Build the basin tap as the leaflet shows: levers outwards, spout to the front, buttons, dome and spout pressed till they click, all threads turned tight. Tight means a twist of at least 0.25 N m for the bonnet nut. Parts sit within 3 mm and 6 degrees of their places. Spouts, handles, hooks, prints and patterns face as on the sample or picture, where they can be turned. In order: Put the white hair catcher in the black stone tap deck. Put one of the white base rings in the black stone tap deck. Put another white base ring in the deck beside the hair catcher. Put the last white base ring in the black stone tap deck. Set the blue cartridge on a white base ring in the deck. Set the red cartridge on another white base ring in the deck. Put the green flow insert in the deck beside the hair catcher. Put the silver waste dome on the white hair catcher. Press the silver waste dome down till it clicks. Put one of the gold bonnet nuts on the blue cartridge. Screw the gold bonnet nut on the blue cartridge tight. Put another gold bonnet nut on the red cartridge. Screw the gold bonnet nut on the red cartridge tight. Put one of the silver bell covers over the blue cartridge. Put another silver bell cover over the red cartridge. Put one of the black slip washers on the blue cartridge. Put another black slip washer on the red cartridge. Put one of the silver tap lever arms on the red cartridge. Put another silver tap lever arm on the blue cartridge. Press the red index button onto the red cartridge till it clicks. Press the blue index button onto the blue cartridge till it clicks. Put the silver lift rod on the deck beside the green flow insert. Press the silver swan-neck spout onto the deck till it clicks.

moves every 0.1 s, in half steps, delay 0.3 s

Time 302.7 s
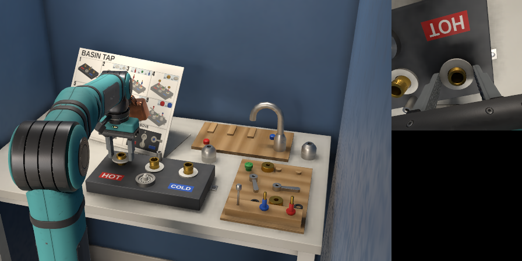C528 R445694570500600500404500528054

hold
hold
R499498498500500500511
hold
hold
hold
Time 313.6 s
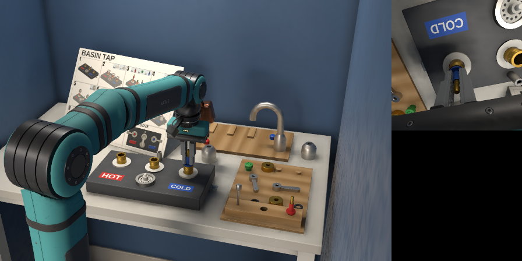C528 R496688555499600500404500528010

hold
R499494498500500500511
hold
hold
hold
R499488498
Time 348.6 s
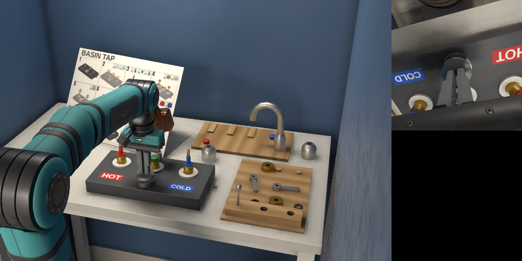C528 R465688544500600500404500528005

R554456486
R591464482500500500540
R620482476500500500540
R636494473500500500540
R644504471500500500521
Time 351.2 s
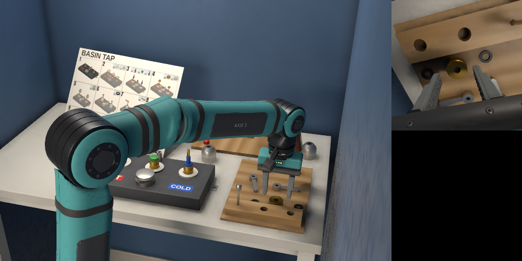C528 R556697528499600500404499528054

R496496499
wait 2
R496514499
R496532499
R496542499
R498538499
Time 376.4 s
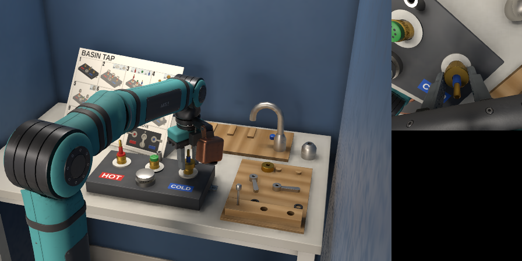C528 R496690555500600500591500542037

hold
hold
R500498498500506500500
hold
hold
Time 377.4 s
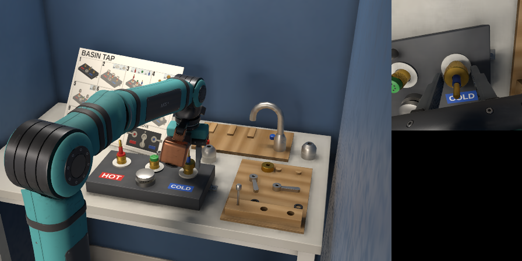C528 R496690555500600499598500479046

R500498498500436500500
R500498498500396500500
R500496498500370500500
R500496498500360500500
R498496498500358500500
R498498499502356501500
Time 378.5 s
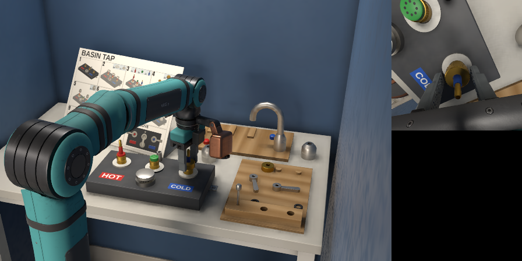C528 R496690555500600499537501593046

R500498498500358502500
R498498498502356502500
R499498497502356501500
R498498499502356501500
R499498499501358501500
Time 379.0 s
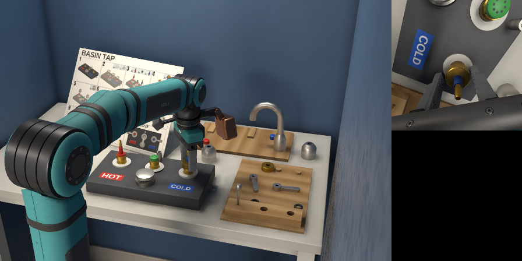C528 R496690555500600499444501583046

R499498498501358502500
R499498498501358502500
R500496498500356502500
R500498498500356502500
R500498498500356502500
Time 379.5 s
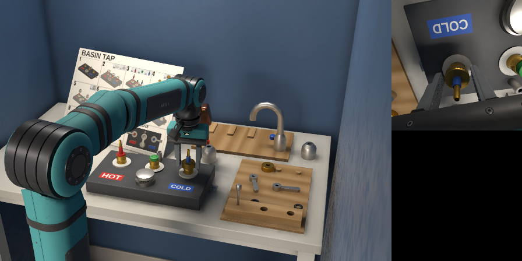C528 R496690555500600499400500501046

R501498498502356501500
R498498499502358501500
R499498499501358501500
R499498498500358500500
R499498498500356500500
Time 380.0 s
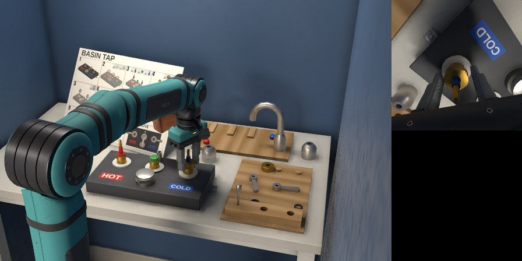C528 R496690555500600500451500413046

R500498498500356500500
R498498498500356502500
R498498500500358502500
R498498499499380502500
R500496500500422500500
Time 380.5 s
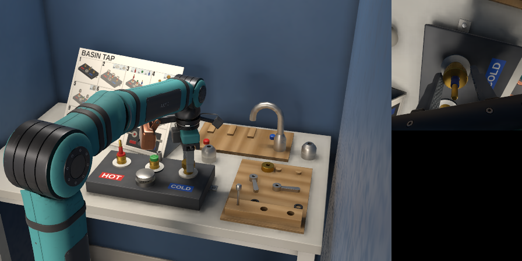C528 R496690555500600500536500407046

hold
hold
R499498498
hold
R499498498500500500460
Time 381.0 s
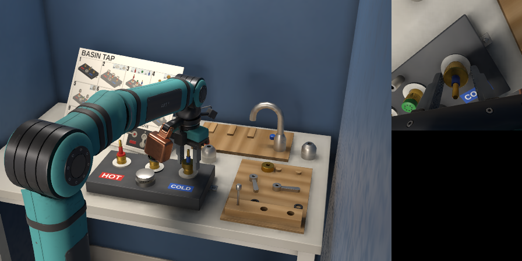C528 R496690555500600500579500438046

R499498498500500500460
R500498497500500500463
hold
R500498497499506498500
R500498497499542498500
R502498496499586498500
R502498496499620498500
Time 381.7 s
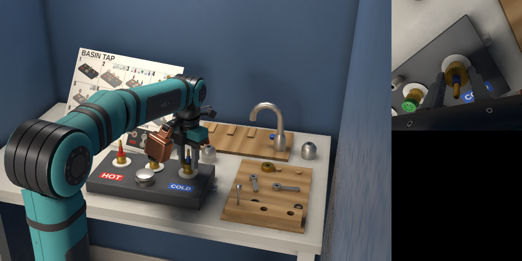C528 R496690555499600500579500438037

R501498496499638499500
R500498496498642499500
R501498496498644499500
R501498494498644500500
R502498494498646498500
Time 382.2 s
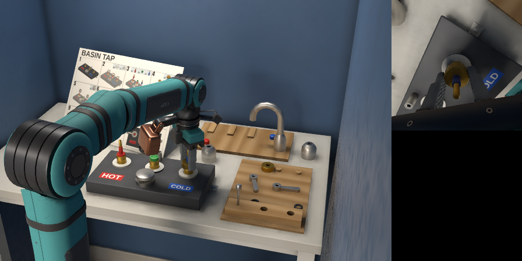C528 R495690555499600500519500402037

R501498494498646498500
R502498495497646499500
R501498494497644499500
R501498493497644500500
R500498493497644501500
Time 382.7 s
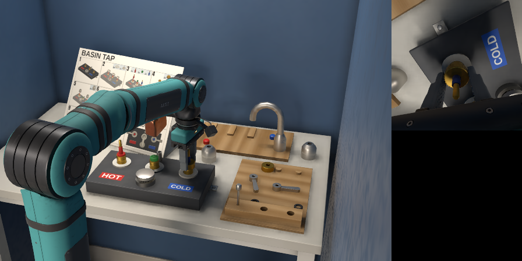C528 R496690555500600500437500423037

R500498494498644499500
R499498494498644500500
R500498494498646500500
R499498494498646500500
R500498494498646501500
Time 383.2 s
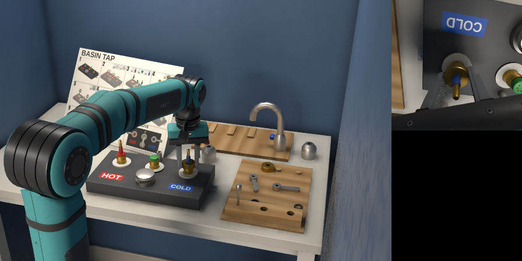C528 R496690555500600500402500518037

R500498493498644501500
R499498493499644501500
R499498494497644500500
R498498495498644499500
R499498494498646500500
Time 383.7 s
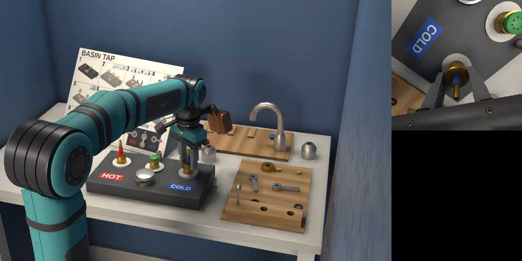C528 R496690555500600500451500587037

R498498494498646500500
R499498494498646500500
R498498494498644501500
R500498496498644501500
R499498496497644500500
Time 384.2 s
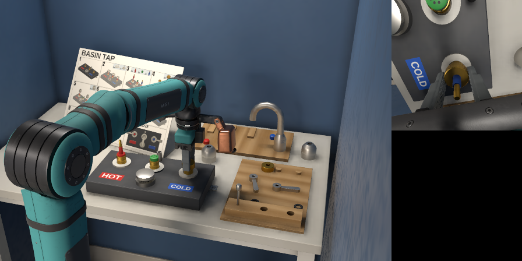C528 R496690555500600500544500590037

R498498496498644499500
R500498496498638499500
R499498496498602500500
R500498496500560500500
hold
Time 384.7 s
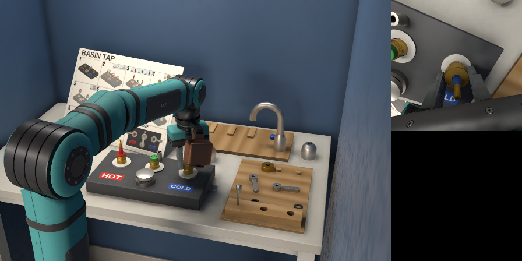C528 R496690555500600500600500505037

hold
hold
hold
R499498496500500500510
R499498496500500500509
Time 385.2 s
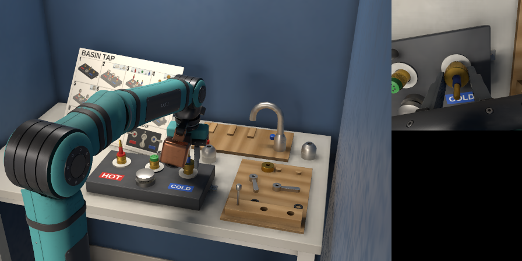C528 R496690555500600500598500479037

hold
hold
R500498500500478500500
R500498500500436500500
R500498498500396500500
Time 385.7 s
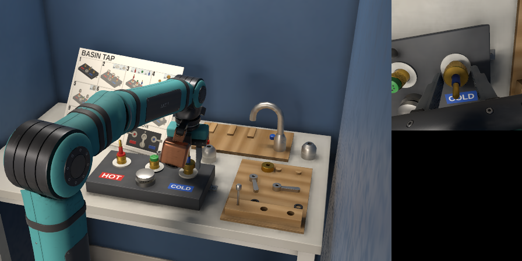C528 R496690555500600500598500479047

R500498498500370500500
R498498498500360500500
R498498498500358500500
R498498499500356500500
R498498499500356500500
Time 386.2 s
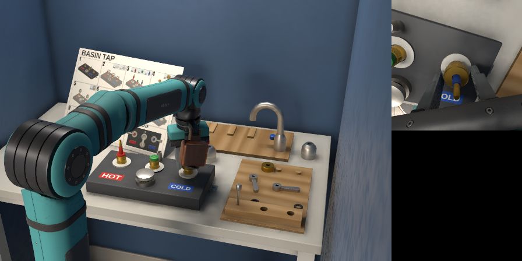C528 R496690555500600499592500540046

R499498499500356500500
R499498498501358502500
R499498498501358502500
R500496498500358502500
R500496498502356500500
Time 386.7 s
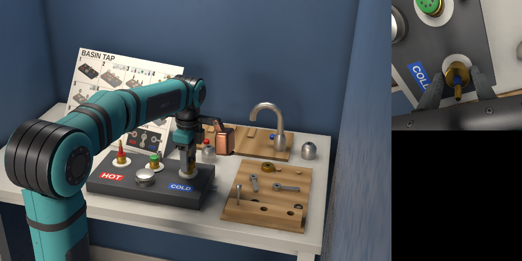C528 R496691555500600499518501598046

R500496498502356500500
R499498497502356501500
R498498499502358501500
R499498499501358501500
R499498498501358502500
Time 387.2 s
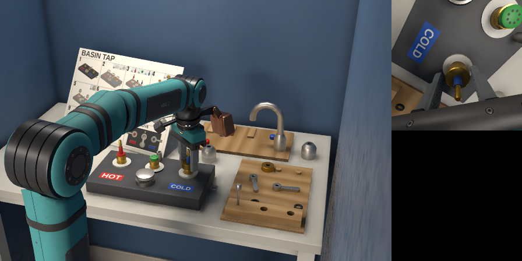C528 R496690555500600499422500563046

R499498498500356500500
R500498498500356500500
R500498498500356500500
R500498498500358502500
R499498497499358502500
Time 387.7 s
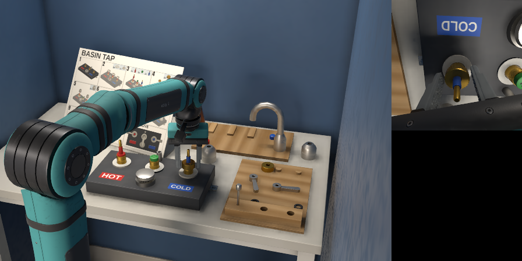C528 R496690555500600499402500481046

R498498499501358503500
R499498499500356503500
R499498498501356502500
R499498498500356500500
R500498498500358500500
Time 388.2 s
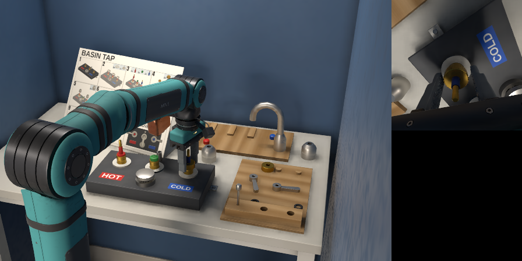C528 R496690555500600499460499408046

R500498498500358500500
R500498500500358502500
R500498500499380502500
R498498499500420500500
hold
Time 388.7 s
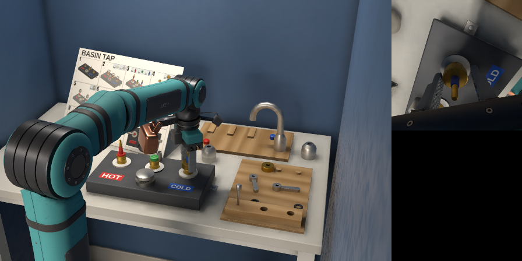C528 R496691555500600500561500421046

hold
hold
hold
R499498498500500500460
R499496498500500500460
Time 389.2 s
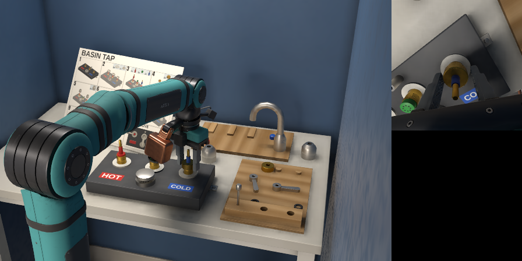C528 R496691555500600499579500439046

R499496498500500500460
hold
R499498498500500500460
R500498497500500500490
R500498497500508500490
R500498497500544500490
R500498497500588500500
R502498496500624500500
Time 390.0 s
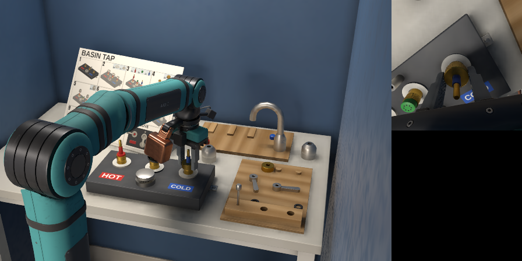C528 R495690555500600499579500438037

R503498497499640499500
R502498497498646499500
R501498496498648499500
R503498496498648500500
R502498494498648498500
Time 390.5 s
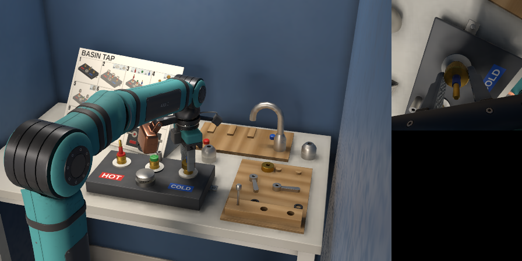C528 R495690555500600500518500402037

R503498493498648498500
R502498495497648499500
R503498493497648500500
R501498493497650500500
R503498492498650499500
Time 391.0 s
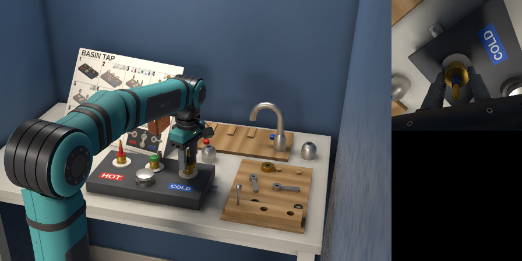C528 R495691555500600500421500439037

R501498492498648499500
R501498492498648500500
R500498492498648500500
R500498492498648500500
R498498492498648501500
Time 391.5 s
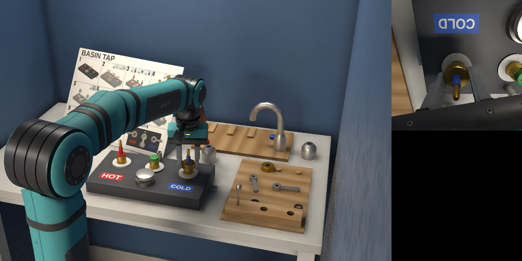C528 R496691556500600501403500524037

R498498491498648501500
R498498493497642500500
R499498495497606501500
R501498496498564499500
hold
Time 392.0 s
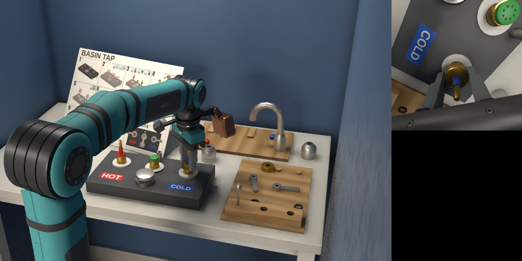C528 R495691555500600500474500597037

hold
hold
hold
R500498494500524500500
R500498494498542500500
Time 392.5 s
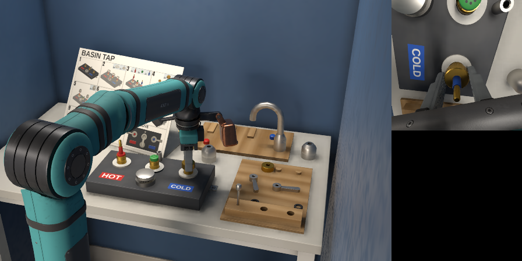C528 R496691555500600500492500600037

R500498494498544500500
hold
hold
hold
hold
hold
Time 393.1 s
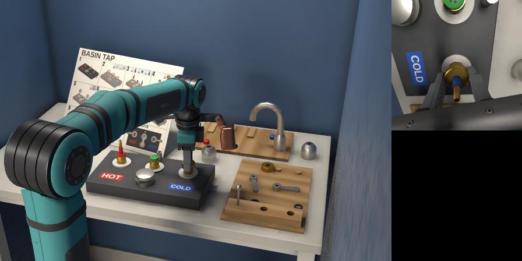C528 R496691555500600500510500599037

R501498494500504500510
hold
hold
hold
R500488500
R498470500
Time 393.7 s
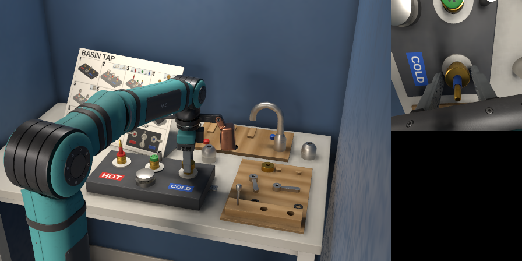C528 R496691554500600500512500599047

R498442500
R498418498
R508410501500498500500
R523420503500494500500
R548446512500486500500
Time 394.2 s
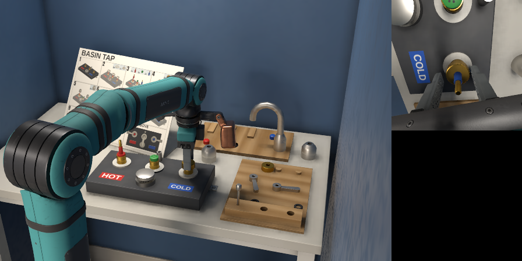C528 R496686555500600500512500599047

R579476521500478500500
R605504530500468500507
R620522532500462500500
R627534533500456500500
R627538534500454498500
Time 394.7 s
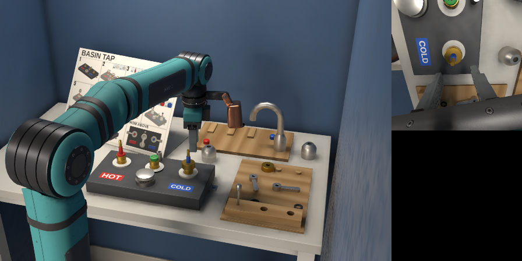C528 R506674558500600500502500600051

R625542534500452498500
R626544534502452498500
R624548532502454500500
R624550533502456499500
R612552531501460498500
